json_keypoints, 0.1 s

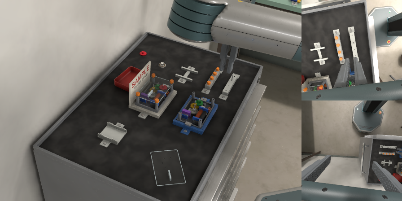R 472 -225 416, 0 0 -100, 0 100 0, 128. L 452 138 97, 0 1 -100, -100 -6 0, 13. Base. Camera 121 1153 858, 38 -65 -66, -85 -53 3
{"right": {"points": [472.4, -225.4, 535.6, 472.1, -299.4, 415.6, 472.1, -151.4, 415.6]}, "left": {"points": [451.5, 136.8, 216.7, 435.4, 136.9, 96.7, 468.0, 138.8, 96.7]}, "base": [0.0, 0.0, 0.000]}

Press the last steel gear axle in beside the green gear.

{"right": {"points": [471.4, -226.5, 535.7, 471.3, -300.5, 415.7, 471.3, -152.5, 415.7]}, "left": {"points": [440.1, 93.6, 196.0, 424.6, 92.7, 75.9, 457.1, 95.5, 76.1]}}
